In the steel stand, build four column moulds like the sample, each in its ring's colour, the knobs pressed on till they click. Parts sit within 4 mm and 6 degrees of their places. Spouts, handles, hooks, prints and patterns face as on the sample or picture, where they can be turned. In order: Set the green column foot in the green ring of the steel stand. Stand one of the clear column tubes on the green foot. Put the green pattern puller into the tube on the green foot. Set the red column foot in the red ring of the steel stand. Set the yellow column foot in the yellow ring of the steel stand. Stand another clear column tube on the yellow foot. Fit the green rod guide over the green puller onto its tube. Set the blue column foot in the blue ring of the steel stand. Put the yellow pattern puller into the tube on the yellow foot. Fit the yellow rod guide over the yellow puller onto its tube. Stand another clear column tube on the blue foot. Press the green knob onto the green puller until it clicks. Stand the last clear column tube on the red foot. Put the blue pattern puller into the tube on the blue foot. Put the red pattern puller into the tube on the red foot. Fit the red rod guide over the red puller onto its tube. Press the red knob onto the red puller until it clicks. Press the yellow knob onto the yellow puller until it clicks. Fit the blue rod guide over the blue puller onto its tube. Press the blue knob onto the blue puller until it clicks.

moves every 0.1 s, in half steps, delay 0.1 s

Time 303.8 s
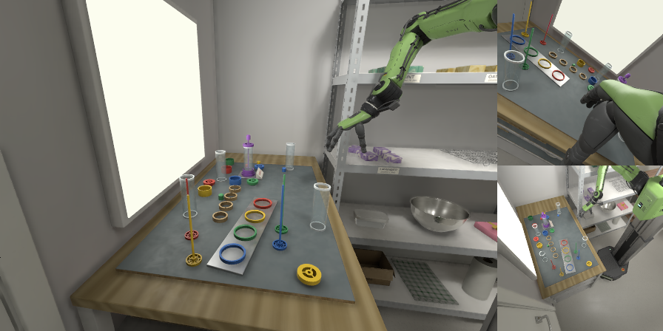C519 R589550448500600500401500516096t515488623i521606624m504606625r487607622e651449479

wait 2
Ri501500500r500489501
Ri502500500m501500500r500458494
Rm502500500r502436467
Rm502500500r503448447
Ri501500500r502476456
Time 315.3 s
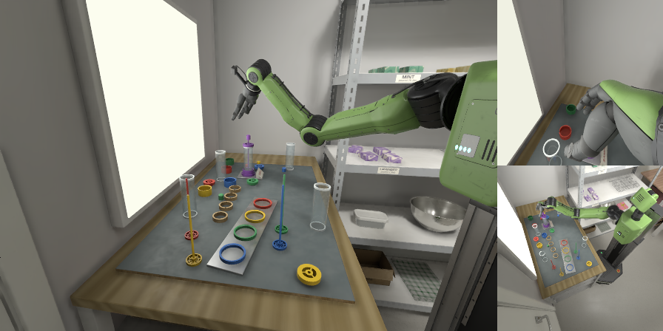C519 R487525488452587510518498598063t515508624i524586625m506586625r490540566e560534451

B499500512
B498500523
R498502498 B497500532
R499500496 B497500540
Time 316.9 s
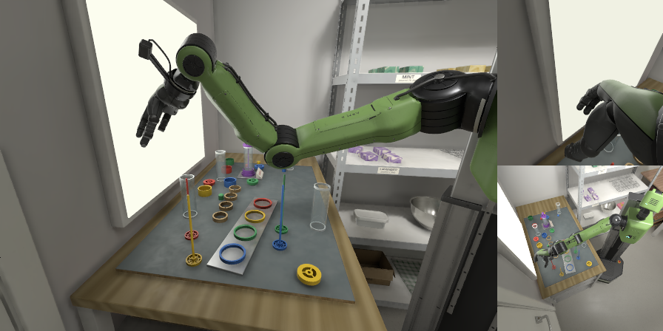C519 R440526364457587477450498587063t515508624i524586625m506586625r490540566e520534383

B493500578
B493500574
B494500568
R500498500 B494500563
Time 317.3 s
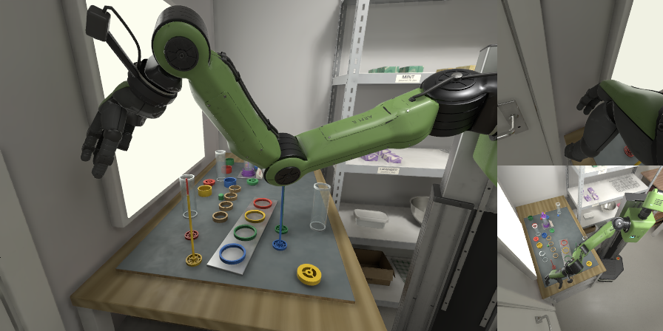C519 R444526322463587468433498574063t515508624i524586625m506586625r490540566e518535358

B495500556
R500498502 B495500549
B496500540
R500500502 B497500531
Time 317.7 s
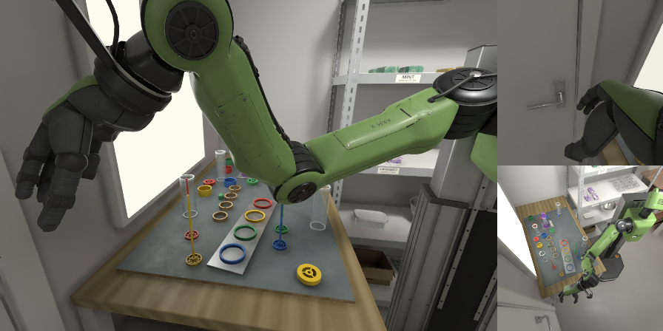C519 R452525294468587463422498563063t515508624i524586625m506586625r490540566e520534340

B498500523
B498500513
R500498502500500500500 B498500505
R499498504 B492500506
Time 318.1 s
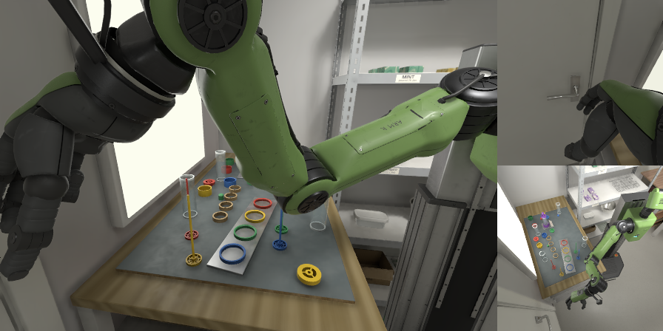C519 R456526286470587462420498559063t515508624i524586625m506586625r490540566e521534335

B481500516
B468499531
R505494503 B456498545
B447497553
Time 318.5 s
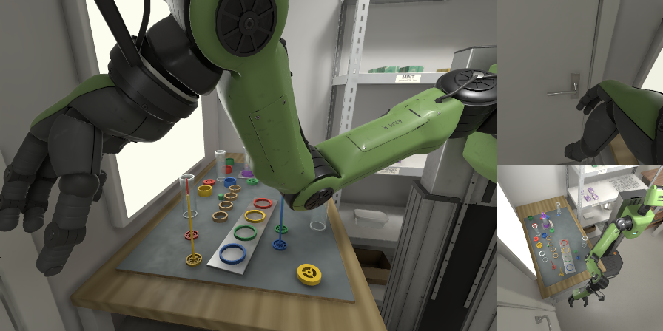C519 R465526285472587460416498554063t515508624i524586625m506586625r490540566e527534339

R504498501 B442496558
B439496560
B437496558
B439496556
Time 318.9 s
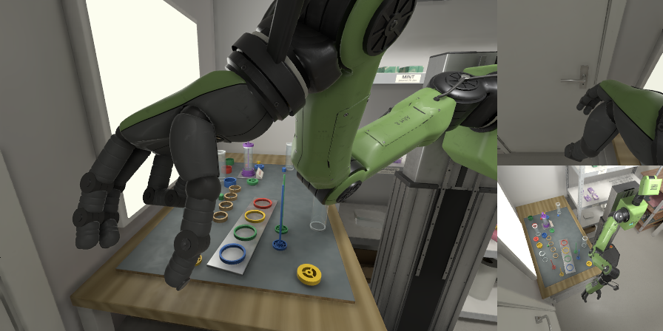C519 R488526282479587455408498539063t515508624i524586625m506586625r490540566e540534346

B445496552
B453496544
B462497532
R497504495 B474498520
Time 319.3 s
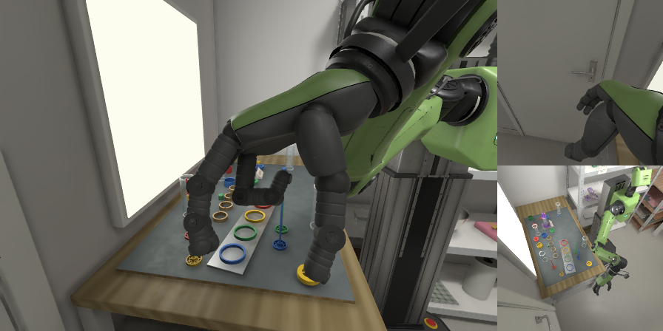C519 R507525282486587453403498526063t515508624i524586625m506586625r490540566e549534351

B487498509
R496502497 B497498499
R499502494 B500498491
B501498484
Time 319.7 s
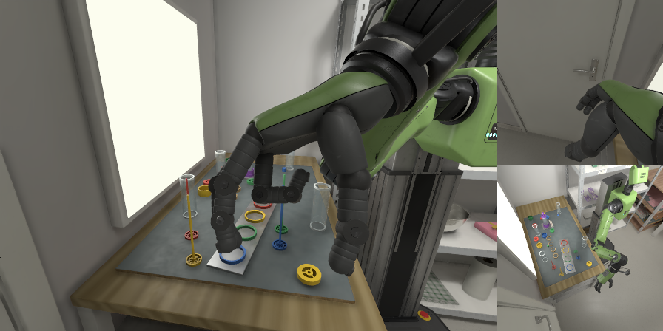C519 R507526284486587453403498526063t515508624i524586625m506586625r490540566e550534354

B500498477
R499498506 B500498469
B500498461
R498500500500500500500 B500498454
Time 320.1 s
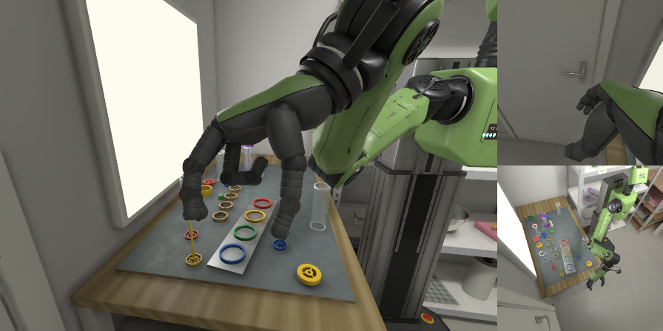C519 R495525298481587455406498535063t515508624i524586625m506586625r490540566e544534364

B500498449
B500498443
R502498502 B499498438
B499498433
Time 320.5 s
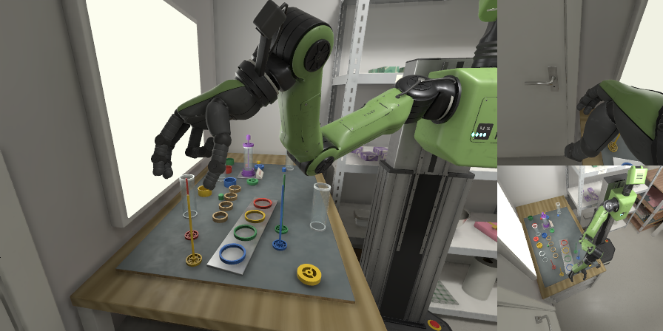C519 R476525328474587459413498550063t515508624i524586625m506586625r490540566e536534384

B500498428
R500500502 B500498425
B499498424
B499498421
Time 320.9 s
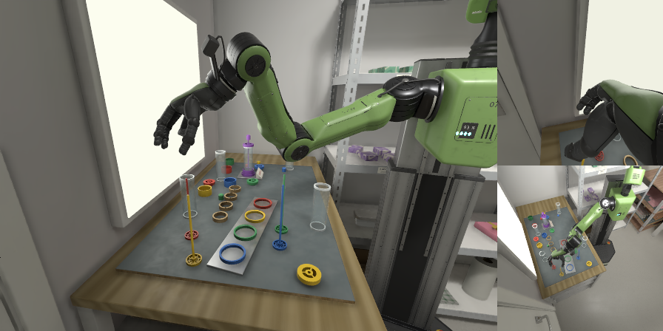C519 R459526371465587466427498568063t515508624i524586625m506586625r490540566e531534412

B499498417
B499498417
B499498418
B499498419
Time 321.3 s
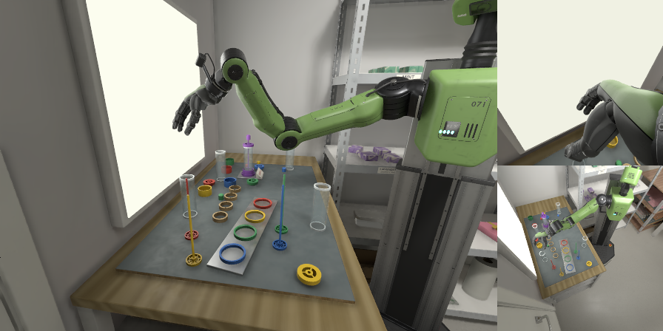C519 R453526422458587475447498585063t515508624i524586625m506586625r490540566e532534444

B499498421
B500498423
B500498425
B499498430
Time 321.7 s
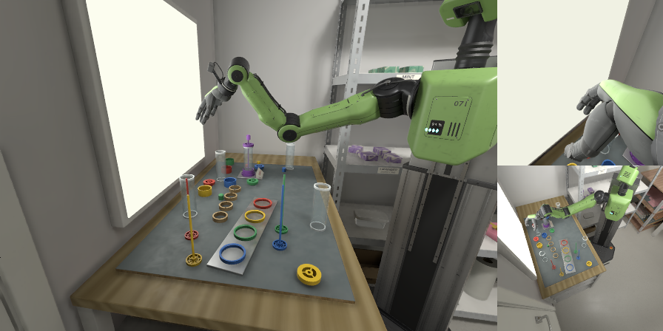C519 R459525470453587486468498595063t515508624i524586625m506586625r490540566e541534472

B499498435
B499498438
B499498444
R500500498 B499498451
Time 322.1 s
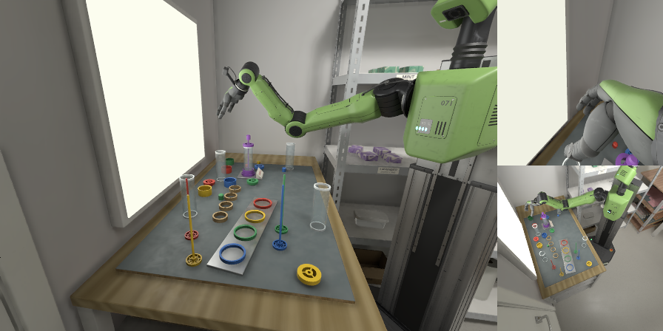C519 R472525506451587495487498599063t515508624i524586625m506586625r490540566e553534493

B499497458
B498497465
R500500498 B498497471
R500500498 B498497477
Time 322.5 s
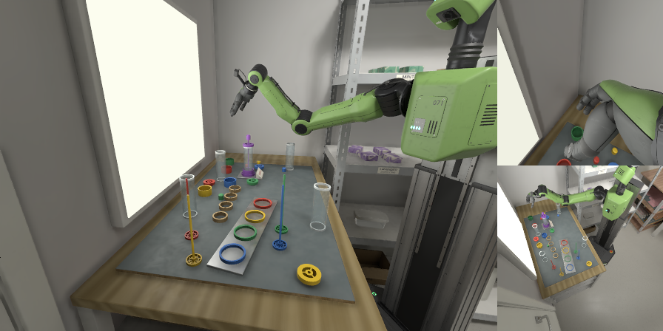C519 R483525526451587501498498600063t515508624i524586625m506586625r490540566e562534504

B498497485
R499500496 B498497494
B503497490
B511497477
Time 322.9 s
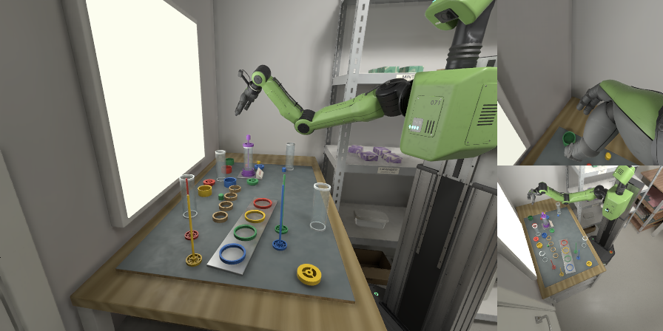C519 R487525532451587503502498600063t515508624i524586625m506586625r490540566e565534507

R499500504 B518497469
R497504505 B518497474
B512497488
R501498494
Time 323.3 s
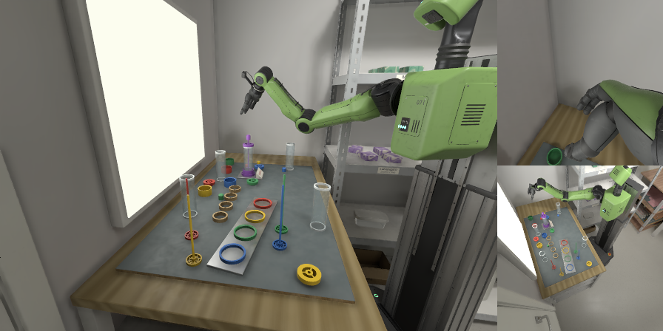C519 R491526548452587508512498599063t515508624i524586625m506586625r490540566e567534515

hold
hold
hold
hold
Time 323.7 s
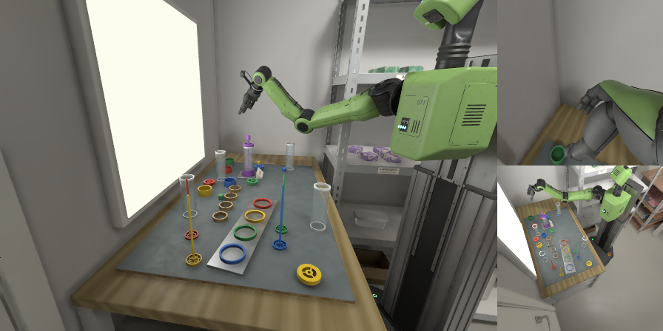C519 R490525545451587507511498599063t515508624i524586625m506586625r490540566e566534513

hold
hold
R500498498
hold
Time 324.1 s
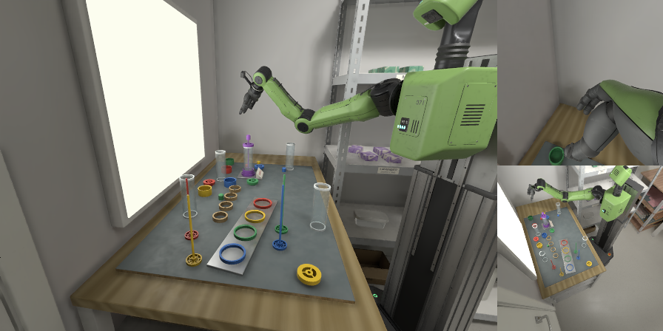C519 R491525546451587507511498599063t515508624i524586625m506586625r490540566e566534514

hold
R485540505499498496500 B500500500
R471580512499496494500
R464598515499496494500
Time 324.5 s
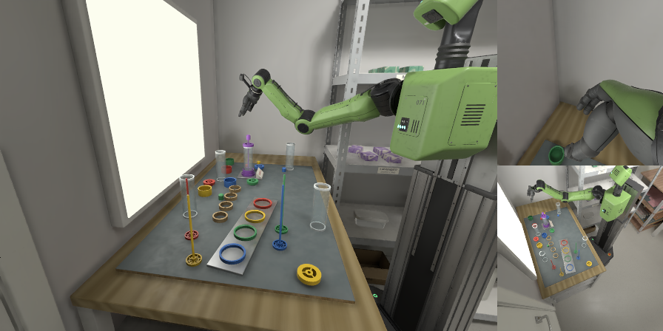C519 R487534547454588506510498599063t515508624i524586625m506586625r490540566e566537513

R464596515497496495500
R469594514498494498500
R469594514500494500500
R469596512500494502500
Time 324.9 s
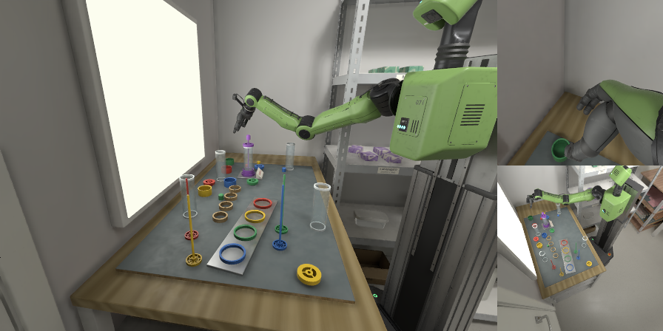C519 R480555551456590503506499600063t515508624i524586625m506586625r490540566e567543510

R471598512499494504500
R473598513499492506500
R477596512501490506500
R484588507501490504500
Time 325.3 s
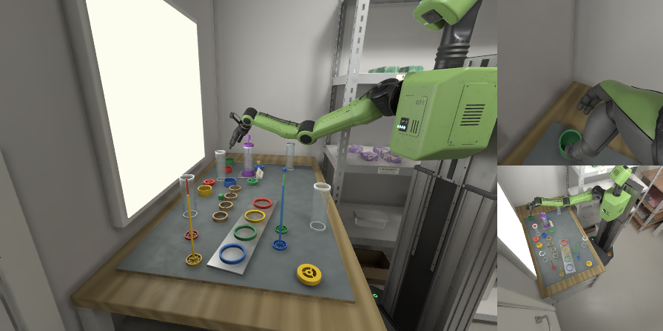C519 R474577553453588500500500600063t515508624i524586625m506586625r490540566e568547507

R491576504500492502500
R495544503
R498512500500498500500
hold
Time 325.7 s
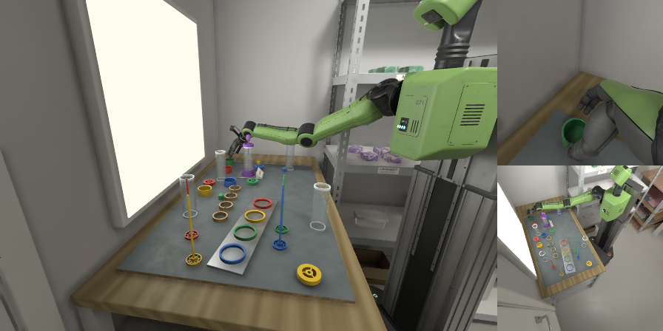C519 R472588554452588498495500600063t515508624i524586625m506586625r490540566e567549505

hold
hold
hold
R500512500500498500500t500505500i500495500m500495500
R498522500500496500500
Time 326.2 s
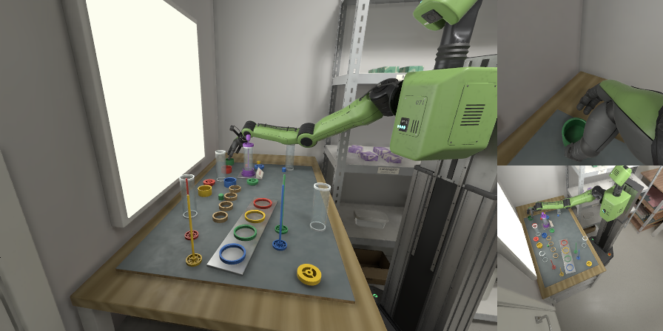C519 R472588554452588498495500600063t515508624i524586625m506586625r490540566e567549505

R498528500500496502500t500505500i500495500m500495500
R498524502t500504500i500495500m500495500
R502516500500498500500t500504500i500495500m500495500
Rt500504500i500495500m500495500
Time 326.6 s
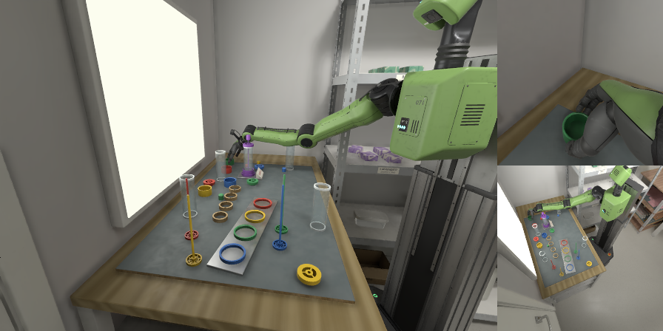C519 R472593554452588496493500600051t515513624i524579625m506579625r490540566e567550504

Rt500503500i500499500m500499500
Rt500510499i500497500m500497499r500500498
Rt501517498i499494499m500494498r500500497
Rt501518497i499492499m500492498r500500497
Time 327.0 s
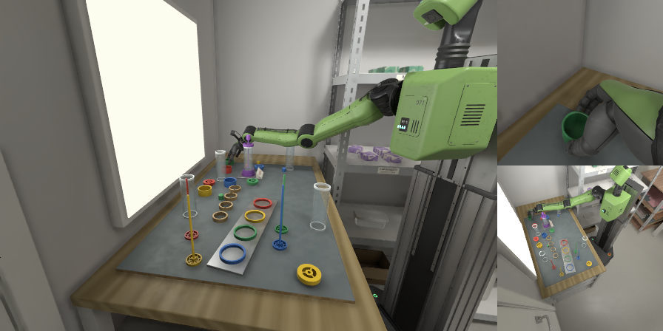C519 R472593554452588496493500600049t515514624i524578626m506578625r490540565e567550504

Rt501518497i499490499m500490498r500500497
Rr500500497
R500494500r500500497
R500468498500504500500r500500497
R505436495500508500500
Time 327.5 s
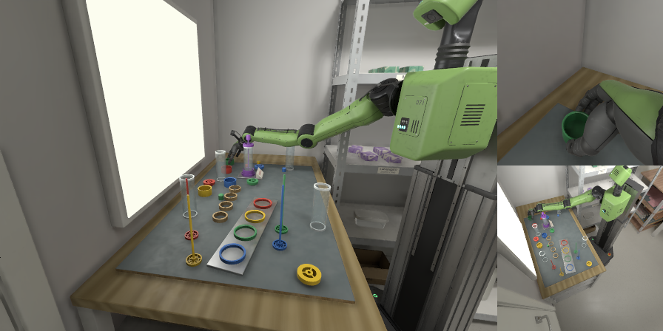C519 R472593554452588497493500600048t515515624i524578626m506578625r490540560e567550505

R521420486500512498500m500491498r500501497
R540422474501516496500
R559444459501520496500
R569470453499522496500r500501499
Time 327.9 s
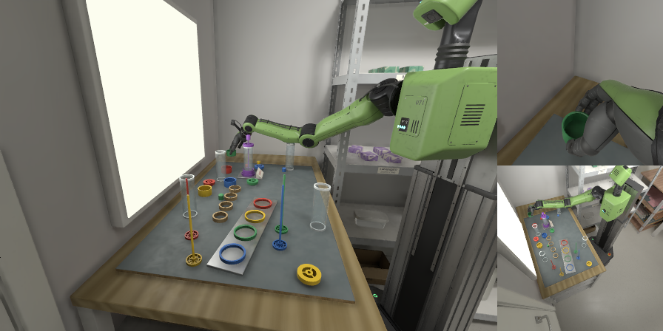C519 R479576550453588503504499600048t515515624i524578626m506578625r490541557e573552509

R545490468498514498500
R515498489
Rr500501499
hold
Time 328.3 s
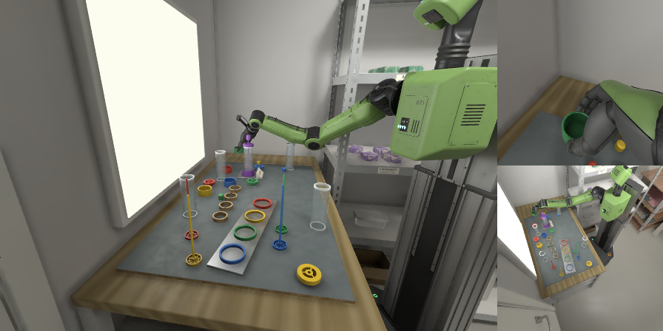C519 R487574545455589506512499599048t515515624i524578626m506578625r490542557e576554510

hold
hold
R500498500
R500492500e500492500
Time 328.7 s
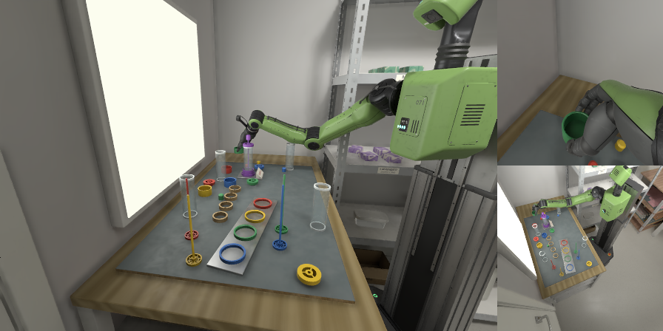C519 R486574545455589506512499599048t515515624i524578626m506578625r490543556e576554510

R502482500e500482500
R502470498500500500500e500472500
R502462498e500464500
R500456500e500458500
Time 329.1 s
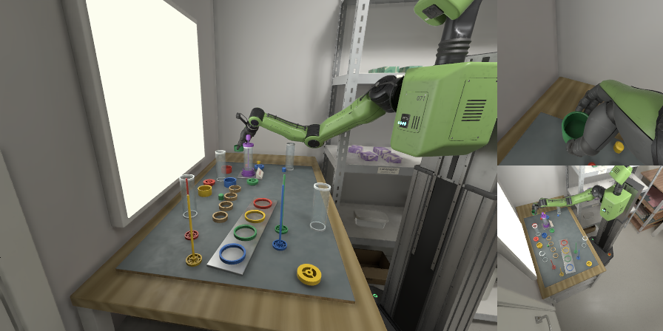C519 R487569545455589506512499599048t515515624i524578626m506578625r490543556e576548510

R500450500e498454500
R500448500e498454500
R500452500e498456500
R500456500e500458500
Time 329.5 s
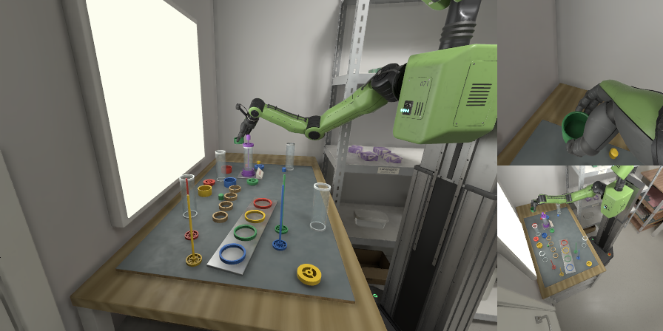C519 R487558545455589506512499599048t515515624i524578626m506578625r490543556e576538510

R500458498e500458500
R500458498e500458500
R500458500e500458500
R500456500e500458500
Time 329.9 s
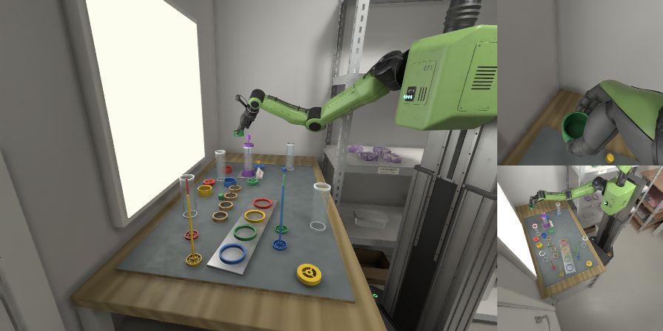C519 R486549545455589506512499599048t515515624i524578626m506578625r490543556e576528510

R500454500e500458500
R500458500e500460500
R500462498e502462500
R502460498e500460500
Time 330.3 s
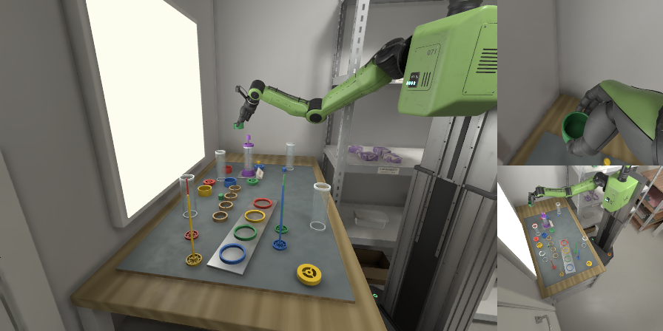C519 R486539545455589506512499599048t515515624i524578626m506578625r490543556e576519510

R502458500e500458500
R500458500e500458500
R500458500e500458500
R500456500e500458500
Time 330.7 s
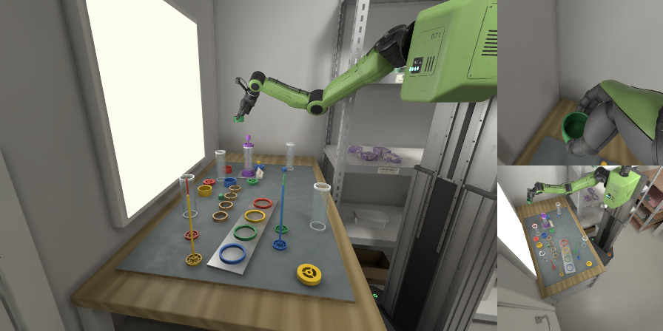C519 R487530545455589506512499599048t515515624i524578626m506578625r490543556e576510510

R500456500e500458500
R500458498e500458500
R500458498e500458500
R500458500e500458500
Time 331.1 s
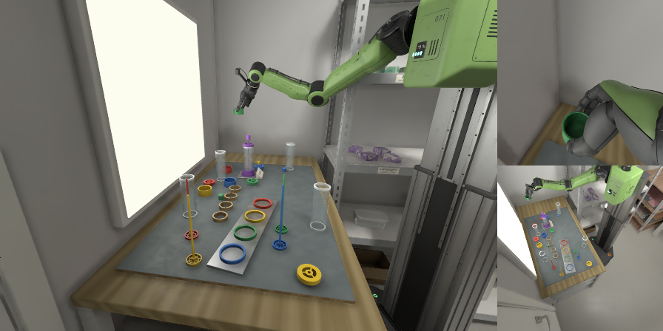C519 R486521545455589506512499599048t515515624i524578626m506578625r490543556e576500510

R500460500e500458500
R500466500e502460500
R500476498e502470498
R500486498e502482500
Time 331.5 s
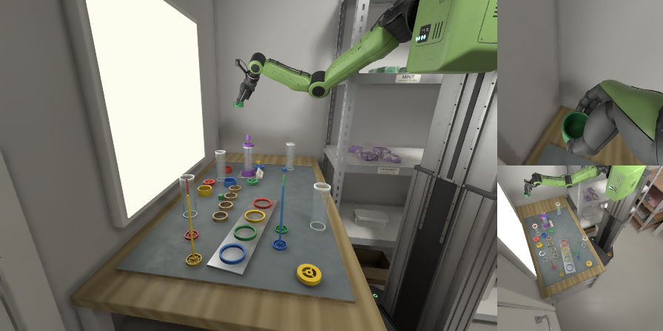C519 R486513545455589506512499599048t515515624i524578626m506578625r490543556e576492510

R500494500
hold
hold
hold
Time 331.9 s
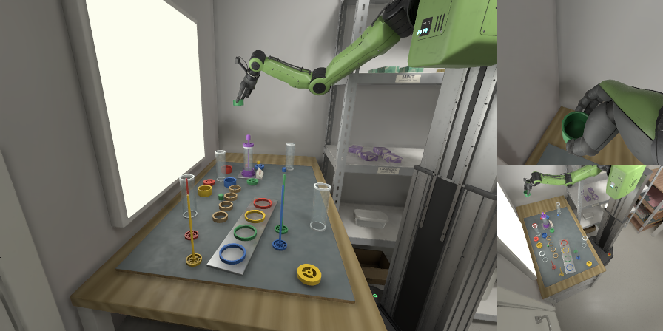C519 R486512545455589506512500599048t515515624i524578626m506578625r490543556e576491510

hold
B500500504
B498500515
B497500530
R501498496 B496500544
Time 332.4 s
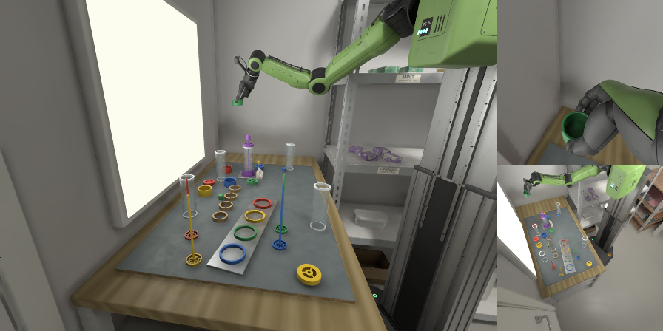C519 R483512540455589505509500600048t515515624i524578626m506578625r490543556e573491507

R499498494 B494500555
B493500563
B493500569
B493500571
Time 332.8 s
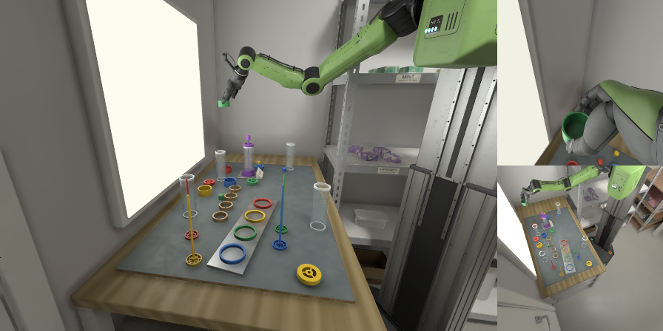C519 R467512510455589496492500600048t515515624i524578626m506578625r490543556e560491492

R500498498 B493499571
B493500567
B494500560
B495500551
